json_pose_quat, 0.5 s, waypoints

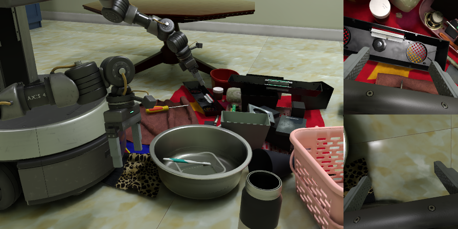R 403 -177 214, 17 -19 -97, -1 -98 20, 110. L 404 634 144, 44 24 -87, 49 -87 0, 103. Camera 712 -818 656, -26 86 -43, 96 29 0
{"right": {"position": [0.403, -0.177, 0.214], "rotation": [0.098, 0.992, 0.001, 0.085], "gripper": 0.110}, "left": {"position": [0.404, 0.634, 0.144], "rotation": [0.066, -0.935, -0.244, -0.250], "gripper": 0.103}}

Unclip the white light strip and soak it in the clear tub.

{"right": {"position": [0.403, -0.176, 0.169]}, "left": {"position": [0.404, 0.634, 0.098]}}
